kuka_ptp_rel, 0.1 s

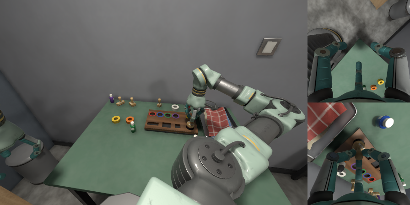R joints 100 125 -86 117 -137 130 83, 126 -603 101, 0 0 -100, 74 67 0, 16, tips 0 -16 145, 14 8 145, -13 8 146. L joints 106 1 -93 76 -124 118 39, 532 -41 183, 16 13 -98, 98 6 17, 67, tips 0 41 146, 36 -21 147, -36 -21 146. Torso joints 260. Base. Head -60 34. Camera 67 -80 533, 41 -71 -57, -87 -50 0

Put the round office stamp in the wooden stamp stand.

R: PTP_REL {A1 0.13, A2 0.09, A3 -0.32, A4 -0.05, A5 -0.01, A6 -0.28, A7 0.04}
R: GRIP(0.8)
L: GRIP(67.0)
